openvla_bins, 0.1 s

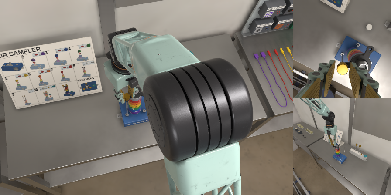R -81 -11 1115, -5 42 91, 81 -51 28, 35. Base. Camera 2151, 5 -42 -91

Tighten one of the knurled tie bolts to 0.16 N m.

128 128 128 129 116 102 51 128 128 128
